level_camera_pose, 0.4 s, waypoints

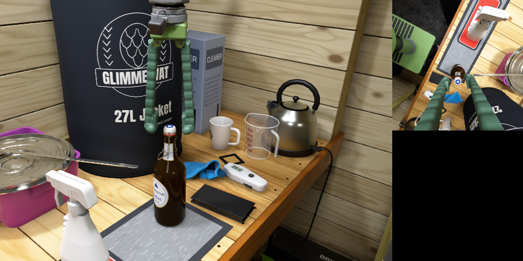R -48 316 690, 0 100 0, -100 0 4, 56. Camera 584, 1 43 90, 100 -3 0
R488579423500600500400500504056

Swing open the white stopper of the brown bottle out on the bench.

R488580423500600500400500504056
